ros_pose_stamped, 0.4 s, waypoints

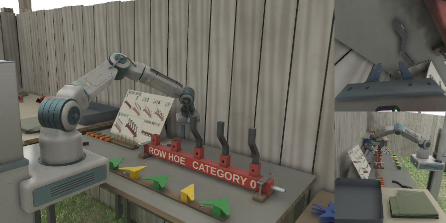R 733 -67 116, 36 19 -91, -75 65 -16, 49. Base. Camera -464 -931 552, 75 63 -22, 65 -76 2
pose: {position: {x: 0.7334, y: -0.0669, z: 0.1155}, orientation: {x: -0.421, y: 0.883, z: 0.008, w: 0.209}}
gripper: {position: 0.0488}
base: {forward: 0.0000, left: 0.0000, turn_left: 0.000}

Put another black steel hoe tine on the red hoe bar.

pose: {position: {x: 0.7338, y: -0.0669, z: 0.1154}, orientation: {x: -0.421, y: 0.883, z: 0.008, w: 0.209}}
base: {forward: -0.0269, left: 0.0000, turn_left: 0.000}
